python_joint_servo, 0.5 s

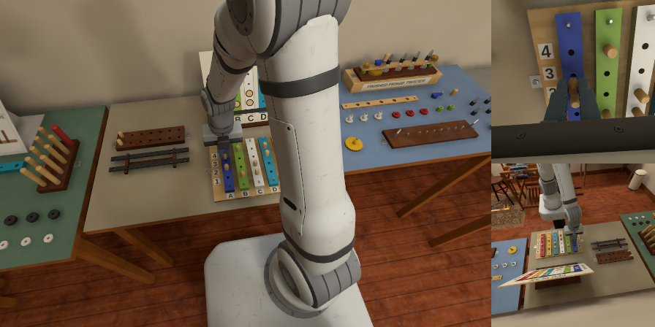R joints -18 23 127 0 30 18, 450 130 56, 0 1 -100, 0 -100 -1, 13. Torso joints 468. Base. Camera -7 138 675, 55 -9 -83, -16 -99 0
arm.servo_j([-0.321, 0.399, 2.214, 0.007, 0.523, 0.319])
arm.gripper.move(0.013)
torso.move(0.468)
base.move(0.000, 0.000, 0.000)

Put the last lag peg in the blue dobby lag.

arm.servo_j([-0.322, 0.428, 2.223, -0.001, 0.477, 0.327])
arm.gripper.move(0.000)
